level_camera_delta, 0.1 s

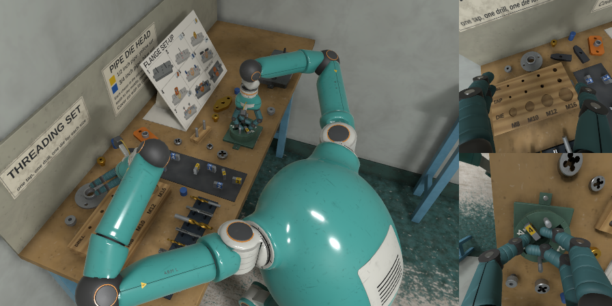R 63 919 972, -2 100 -2, -98 -2 21, 3, tips 0 -17 145, 12 15 146, -12 -8 133. L -300 781 630, -56 75 36, 66 14 74, 126, tips 0 75 145, 12 -74 147, -12 -74 147. Base. Camera 980, 0 74 67, 100 0 0

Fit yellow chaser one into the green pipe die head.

R500493499500500500501t500499500i500500500m500500500 B500500500
